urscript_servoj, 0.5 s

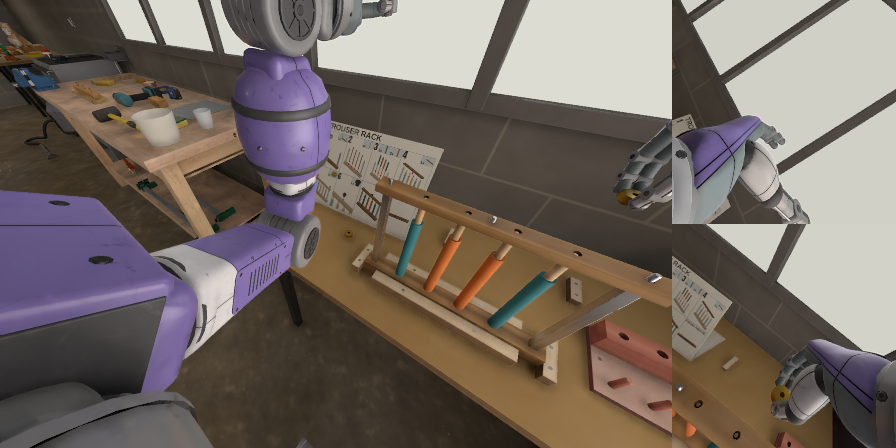R joints 137 41 -93 97 78 -75 53, 582 -127 377, 0 0 -100, 99 11 0, 20, tips 16 28 124, 24 63 125, 7 64 125, -10 43 56. L joints 78 15 7 128 20 -86 95, 563 217 581, 75 -66 6, -66 -75 -2, 96, tips 15 11 123, 23 -102 125, 6 -105 125, -10 -40 66. Torso joints 427. Base. Head 37 44. Camera 154 48 552, 58 43 -70, 60 -80 0
servoj([2.3986, 0.7179, -1.6208, 1.7017, 1.3665, -1.3172, 0.9200]) # right
rq_move(201) # right
set_thumb([0.016, 0.028, 0.124]) # right
set_index([0.024, 0.063, 0.125]) # right
set_middle([0.007, 0.064, 0.125]) # right
set_ring([-0.010, 0.043, 0.056]) # right
servoj([1.3575, 0.2553, 0.1275, 2.2276, 0.3504, -1.4975, 1.6530]) # left
rq_move(0) # left
set_thumb([0.015, 0.011, 0.123]) # left
set_index([0.023, -0.102, 0.125]) # left
set_middle([0.006, -0.105, 0.125]) # left
set_ring([-0.010, -0.040, 0.066]) # left
set_torso([0.427])
set_base([0.000, 0.000, 0.0000])
set_head([0.6381, 0.7701])

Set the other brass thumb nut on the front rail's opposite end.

rq_move(241) # right
set_thumb([0.016, 0.041, 0.121]) # right
set_index([0.023, 0.059, 0.124]) # right
set_middle([0.006, 0.056, 0.122]) # right
set_ring([-0.010, 0.042, 0.057]) # right
servoj([1.1737, 0.3927, 0.2094, 2.1950, 0.6072, -1.4436, 1.3976]) # left
rq_move(111) # left
set_thumb([0.015, -0.013, 0.124]) # left
set_index([0.024, -0.079, 0.126]) # left
set_middle([0.006, -0.081, 0.125]) # left
set_ring([-0.010, -0.040, 0.067]) # left
set_base([0.000, 0.000, 0.0002])
